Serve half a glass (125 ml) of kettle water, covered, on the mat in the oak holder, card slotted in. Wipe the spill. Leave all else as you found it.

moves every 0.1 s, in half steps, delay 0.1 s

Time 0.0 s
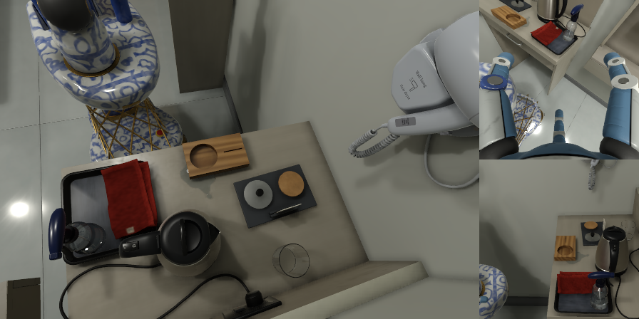C567 R369615344561550439422525443142t500418647i571541647m429541647e391546420

hold
B502504497
B506513489
B512525479
B519537470
B524546462
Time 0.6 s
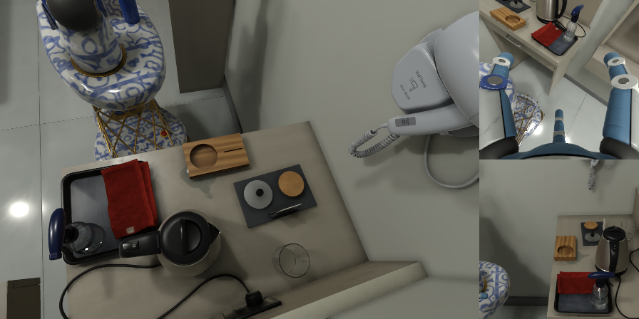C567 R374615346559550436420526446142t500418647i571541647m429541647e397546421

B527552456
B529555453
B529556454
B528553456
B524545462
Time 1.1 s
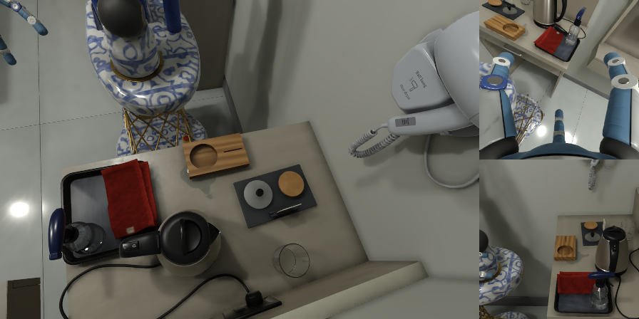C567 R396615352548550428412525460142t500418647i571541647m429541647e430546422

B519537469
B513526478
B506513489
hold
hold
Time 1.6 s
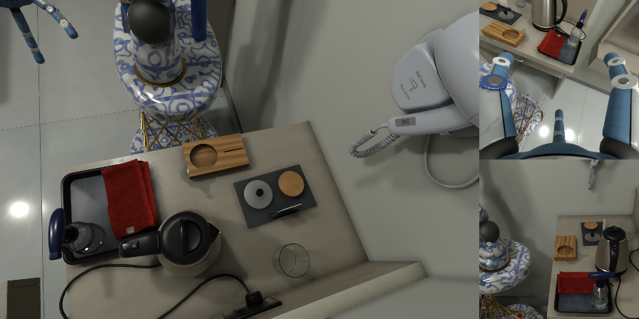C567 R408615353541550424409525467142t500418647i571541647m429541647e450546421

hold
hold
hold
hold
R502500498
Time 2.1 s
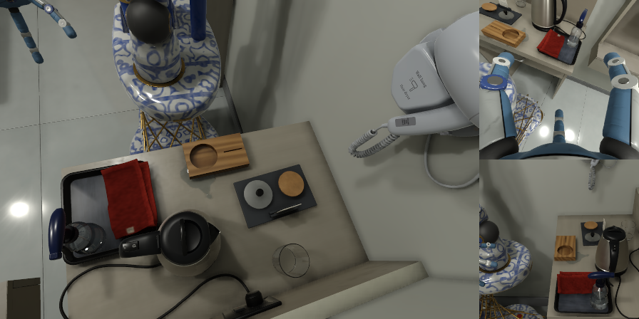C567 R407615353542550424409525467142t500418647i571541647m429541647e450546421

R506504487506498499500e499498496
R514508472512496500500e499498492
R522512455518492501500e498496486
R532516439523490505500e497494482
R544520425529490508500e499492478
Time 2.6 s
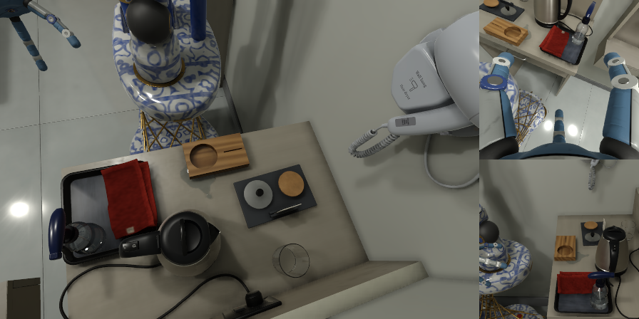C567 R411618346545558431410529466142t500418647i571541647m429541647e450545419

R559522417532490512500e501492476
R572524411531490516500e502492473
R586526409527490520500e504492471
R600526409523492523500e508492473
R615524413516492526500
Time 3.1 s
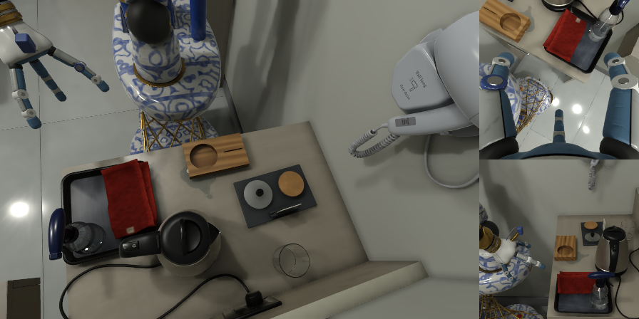C567 R428625324541580455410526465142t500418647i571541647m429541647e450543411

R626520422508492527500
R638516434501490524500
R644514447495490519500
R644512463492490513500
R638508478489488510500
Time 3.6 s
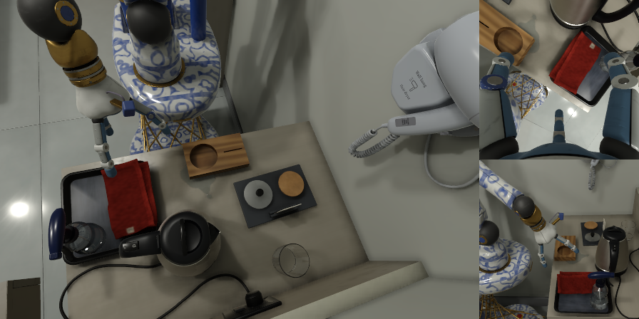C567 R462631306525590463409508459142t500418647i571541647m429541647e453541404

R626506492487488506500
R609506501488490502500
R586504506492492499500
R562502507494492497500
R533500505
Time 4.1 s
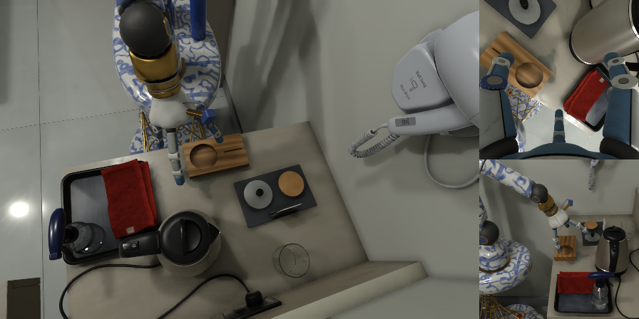C567 R491632304524587457413500451142t500418647i571541647m429541647e457541401

R510498503498498498500
hold
hold
hold
hold
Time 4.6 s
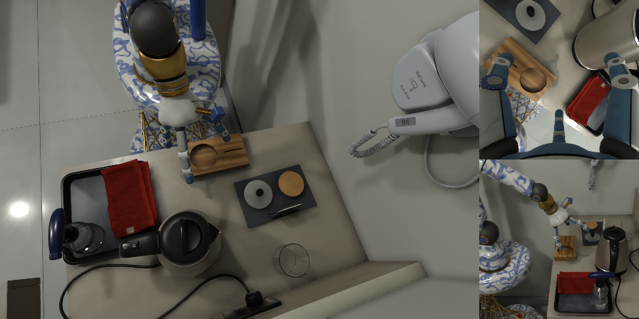C567 R493632305525587457414500450142t500418647i571541647m429541647e457541401

hold
hold
hold
hold
R500510500t500503500i497498500m503498500
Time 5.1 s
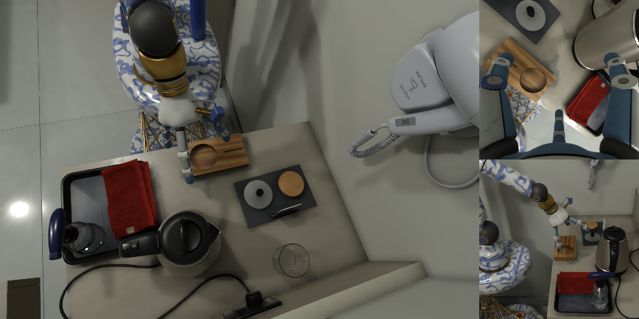C567 R493632305525587457414500450142t500418647i571541647m429541647e457541401

R500524500t500509500i492496500m508496500
R500542498t500512500i490494500m510494500
R500558498t500510500i491495500m509495500
R500566498t500507500i497498500m503498500
R502568500i497498500m503498500
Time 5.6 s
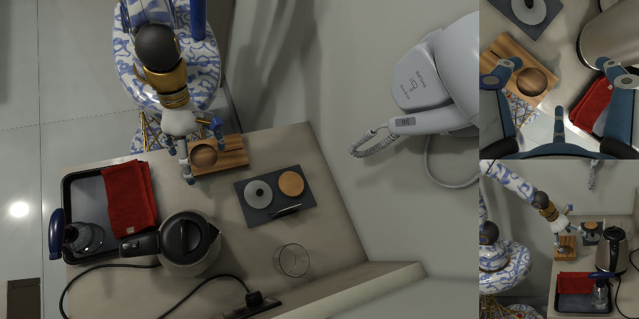C567 R493642304525587457414500450121t500431647i559534647m441534647e458540396

R502562502t500501501i490494501m510494501
R504556501t500496500i499500500m501500500
R508540503t500500499i500500499m500500499
R515528506t500512500i487493500m513493500
R519514507t500502499i501501499m498501499
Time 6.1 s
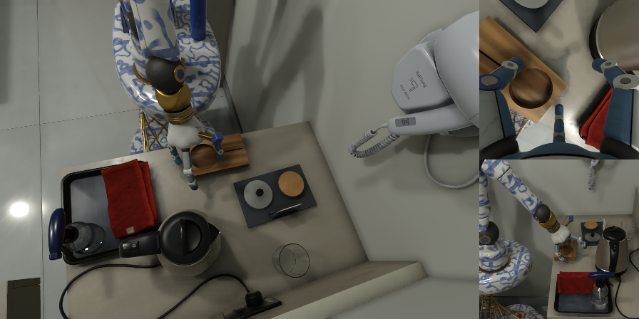C567 R495657305525587457414500450108t500436647i553531647m447531647e463541382

R521506507
R527500506m491504499
R534498509t500498500m495502499
R542498512m497499500
R548498511i501500500m499497500
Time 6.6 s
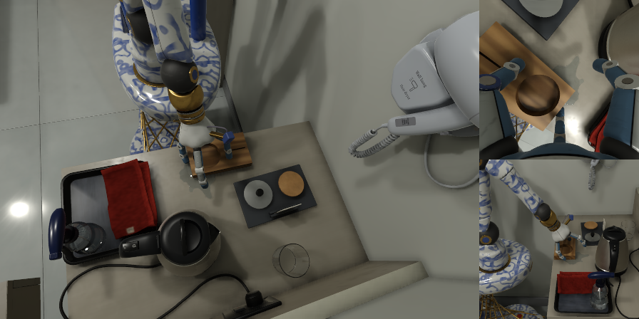C567 R502658307525586457414500449118t500434646i556533646m441537646e464541381

R548496511m501495501e518500501
R550496513m502494501e516508514
R549494517e517512520
R555492515m503493501e526502512
R550498513e532502510
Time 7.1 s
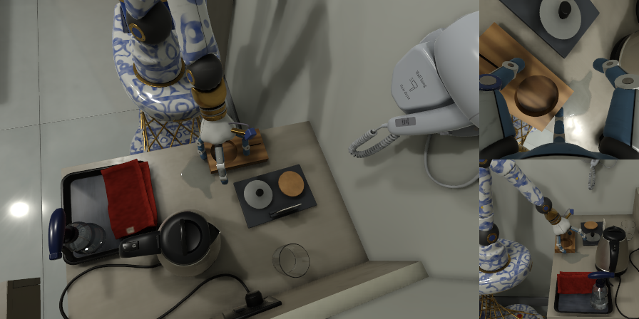C567 R514658310525587457414499449118t500434646i557533646m440535646e469542381

R546500514m504495501
R544500514500500498500
R542500512m503496501
R534498509m503496501
R521500507
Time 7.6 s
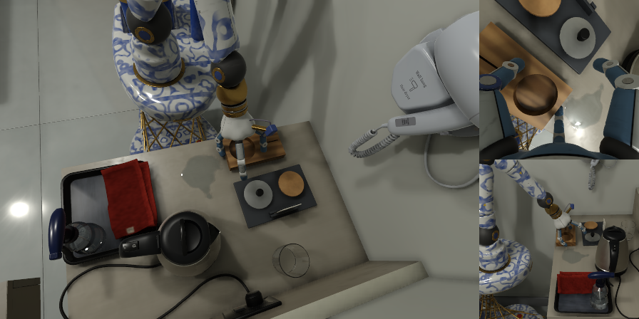C567 R526658313525587457414499450116t500434647i557533646m443532647e479543384

R510500503
hold
hold
Rm501499500
hold
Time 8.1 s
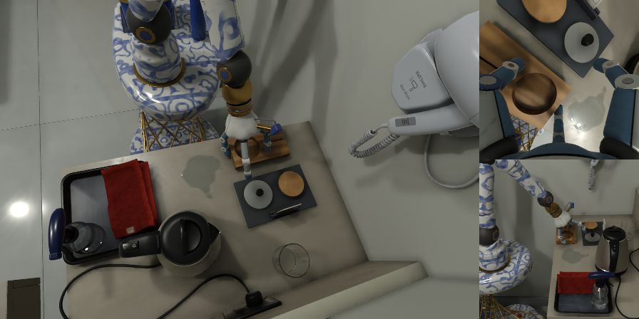C567 R527658313525587457414500450115t500434647i557533646m444531647e479543384

hold
R492498499t500501500i498499500m501501500
R487492496t500506501i492496501m507498501
R489460493t500512501i485491501m514493500
R499432494498496500500t500517500i480488500m520489499
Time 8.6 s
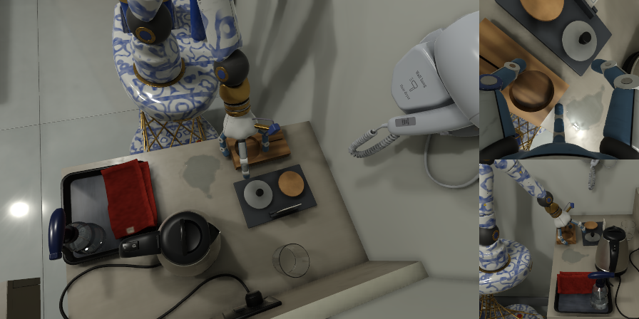C567 R526656313525587457414500450106t500437647i552530647m448530648e478543384

R509444493494484501500t500497499i505503499m495503499
R521474489488472502500
R531494488484466502500
R535500489484464504500
R537502489484466504500i502501500
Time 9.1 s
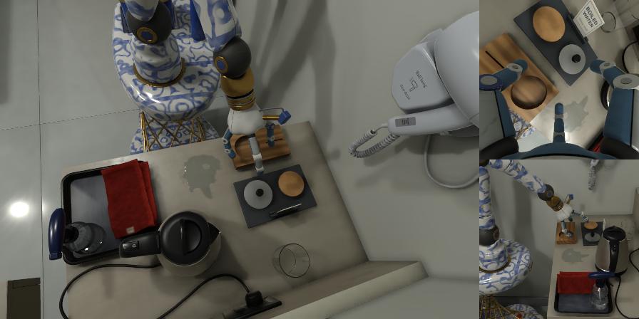C567 R532647310534583455428492431109t500437646i554531646m446531647e471541384

R537502489484466502500
R533502489486468502500
R527500492488472502500
R527500494490472501500
R529498494488472502500
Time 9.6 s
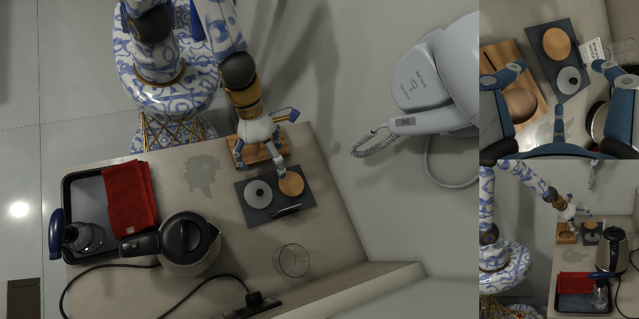C567 R539648307543579456448482417110t500437646i555532646m446531647e473542379

R533498491488470500500
R537500491488468500500
R538498486486466500500
R543500488486466500500
R542506486486466502500
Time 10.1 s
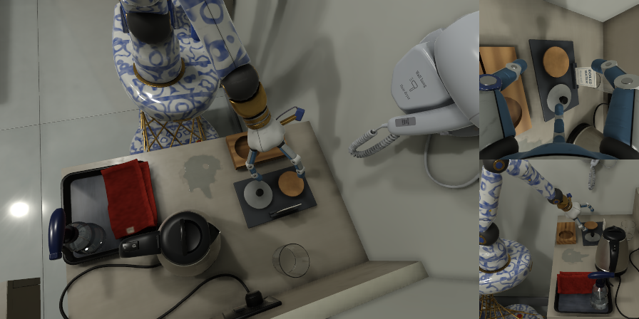C567 R548648304554575461473471408110t500437646i555532646m446531647e468545366

R536516485490476501500e500524441
R530524486e511522452
R521520491
hold
R500502500
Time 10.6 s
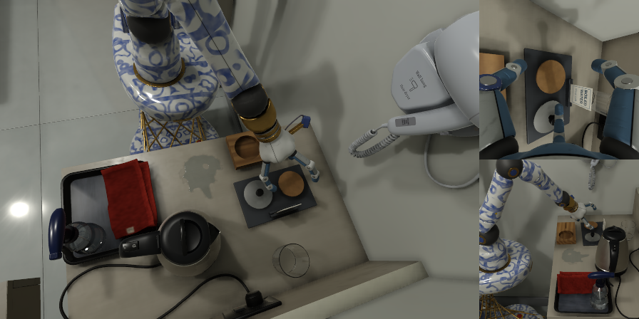C567 R557652301558573465486466407110t500437646i555532646m446531647e469550354

hold
hold
hold
hold
hold
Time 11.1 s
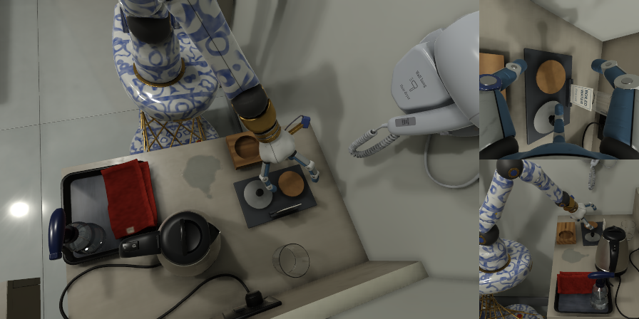C567 R556652301558573464486466407110t500437646i555532646m446531647e469550353

hold
R504502497t500506500i496498500m503498500
R507506493t500511500i491495500m508495500
R514512488t500512500i489494500m510494500
R520516483i489494500m510494500
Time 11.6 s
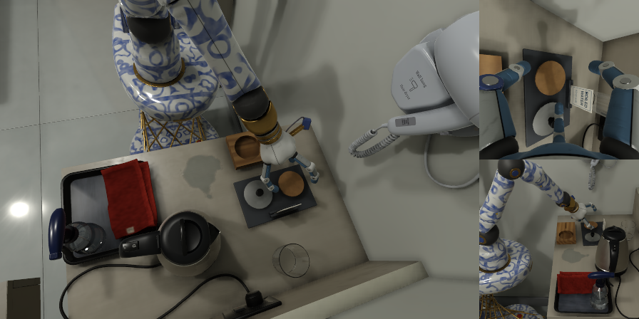C567 R557653300558573464486466407096t500445646i549529646m451528647e470550353

R522520483t500504500i496497500m504498500
R522520481t500503500i496497500m504498500
R516516486t500494500
R509508491t500498500i495497500m506497500
R504502497t500502500i499500500m501499500
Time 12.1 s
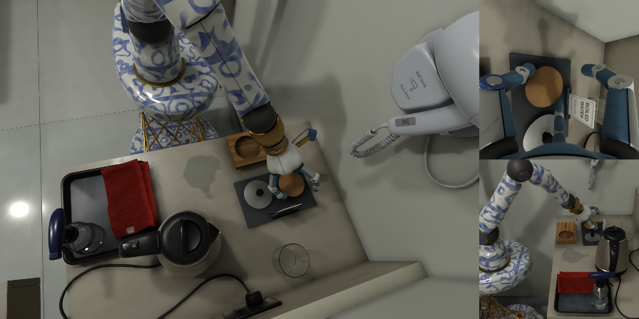C567 R562657296558573465486466407082t500448646i541523646m459524647e475555347

Rt500506500i498499500m502499500
hold
Rt500504500i498499500m502498500
Rt500504500m502497500
Ri498499500m502497500
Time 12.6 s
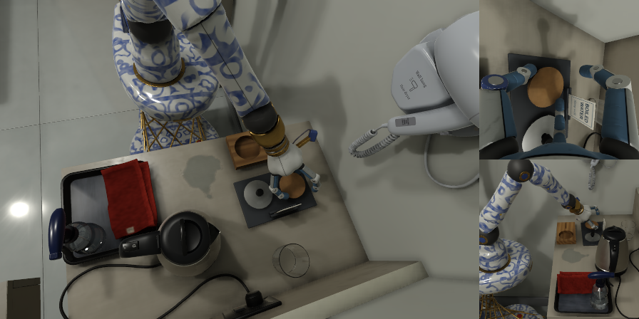C567 R563657295558573464486466407076t500452647i538522647m461524647e476555347

R498496500
R496490503t500502500
R491478505i501500500m501498500
R483468510t500501500
R465464523502502502500
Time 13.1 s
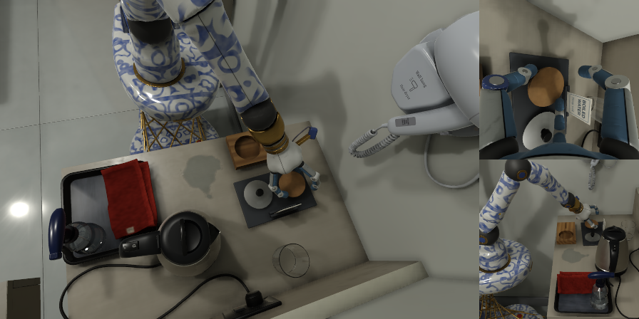C567 R561653297558573464486466407075t500453647i537521647m460524647e474552350

R448464536505506505500
R433476554508514511500m501499500
R422490565510520517500
R417494572513522518500
R419492570514522516500
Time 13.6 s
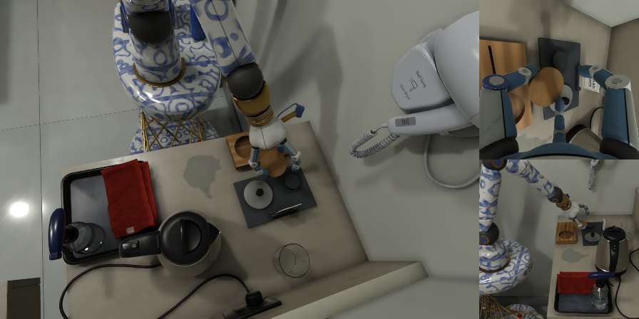C567 R545648309548580463479470407075t500453647i538521647m460524647e471544369

R431502554512520514500
R447512538510516511500i501501500
R470516518505508507500
R489512508
R498508500
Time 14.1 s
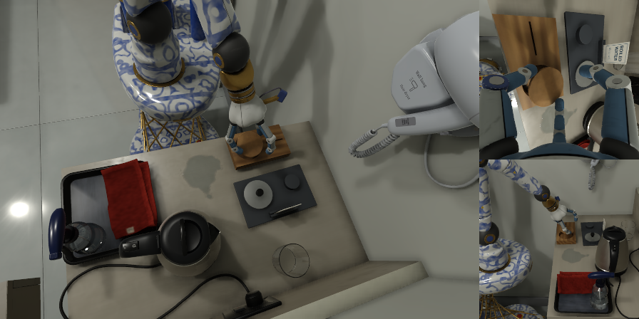C567 R532650320536586464469475408076t500453647i538522646m460524647e467541385

hold
hold
hold
hold
hold
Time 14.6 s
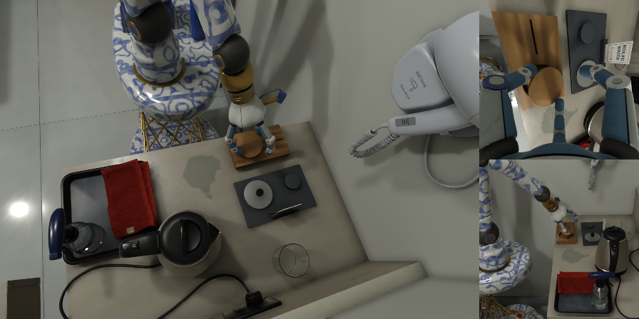C567 R532651320536586464469475408076t500453647i538522646m460524647e467541384

hold
hold
hold
R500504502
R499510504
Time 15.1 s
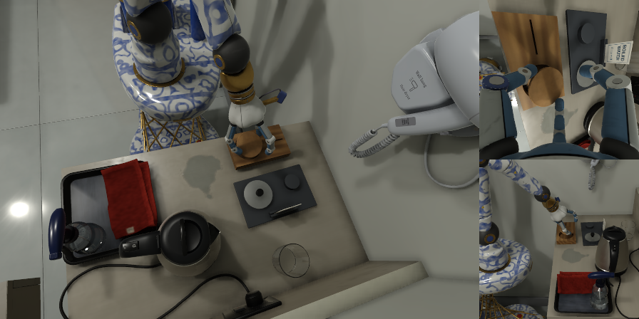C567 R532651320536586464469475408076t500453647i538522646m460524647e467541384

R499514506
R499516504
R498516502
R500514502
R500510500
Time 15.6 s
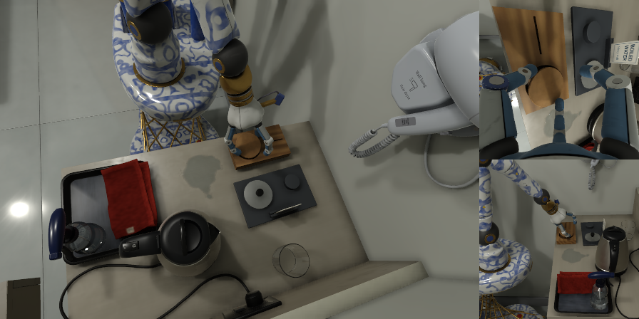C567 R531655321536586464469475408076t500453647i538522646m460524647e469541383

R500508500
hold
hold
hold
Rt500501500
